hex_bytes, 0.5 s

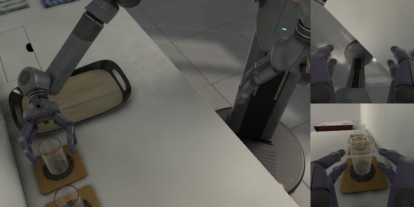R -304 760 491, 38 27 -89, -92 0 -39, 90, tips 22 -55 175, 22 54 176, -22 54 176, -22 -54 176. L 295 515 479, 0 100 0, -96 0 29, 151, tips 22 88 176, 22 -88 176, -22 -88 176, -22 88 176. Camera 828, 0 74 67, 100 0 0

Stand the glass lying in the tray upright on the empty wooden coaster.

9807FF422800800800601800800800800800800800800800800800800800800800800800800000800800800800800800800800800800800800
